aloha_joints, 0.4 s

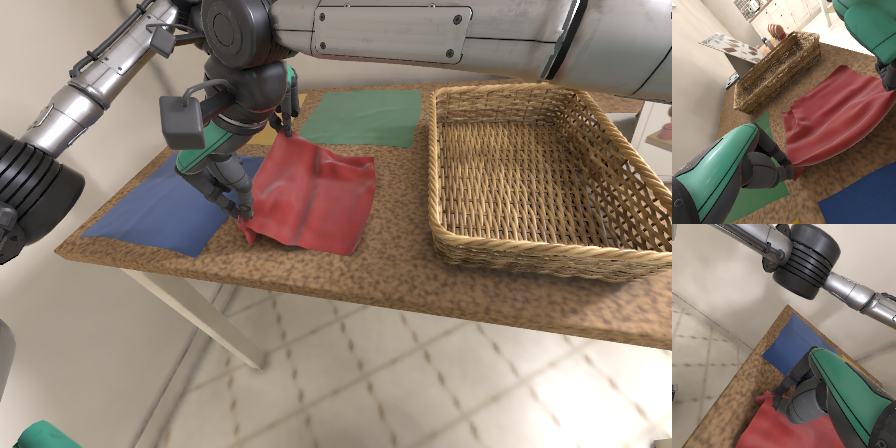R joints 123 -11 -89 71 112 -58 -18, 426 287 857, -1 -1 -100, -14 99 -1, 0, tips 14 32 125, 17 47 124, 7 45 64, -10 42 57, -22 41 52. L joints 107 53 -67 63 113 -94 -68, 630 319 859, 0 0 -100, -15 99 0, 0, tips 14 -40 126, 16 -53 126, 7 -44 64, -10 -42 57, -22 -41 51. Torso joints 82. Base. Head 22 28. Camera 242 34 1097, 59 33 -73, 35 -93 -14
[1.864, 0.921, -1.161, 1.092, 1.979, -1.634, -1.181, 0.00, 0.014, -0.040, 0.126, 0.016, -0.053, 0.126, 0.007, -0.044, 0.064, -0.010, -0.042, 0.057, -0.022, -0.041, 0.051, 2.149, -0.200, -1.547, 1.240, 1.961, -1.006, -0.317, 0.00, 0.014, 0.032, 0.125, 0.017, 0.047, 0.124, 0.007, 0.045, 0.064, -0.010, 0.042, 0.057, -0.022, 0.041, 0.052, 0.082, 0.000, 0.000, 0.000, 0.386, 0.488]

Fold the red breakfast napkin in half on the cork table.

[1.870, 0.921, -1.157, 1.076, 1.978, -1.649, -1.191, 0.09, 0.015, -0.030, 0.125, 0.015, -0.063, 0.125, 0.007, -0.044, 0.074, -0.010, -0.041, 0.064, -0.021, -0.039, 0.059, 2.151, -0.219, -1.542, 1.216, 1.961, -1.012, -0.320, 0.09, 0.015, 0.031, 0.125, 0.015, 0.063, 0.126, 0.007, 0.043, 0.072, -0.010, 0.040, 0.065, -0.021, 0.039, 0.059, 0.082, 0.000, 0.000, 0.000, 0.385, 0.488]
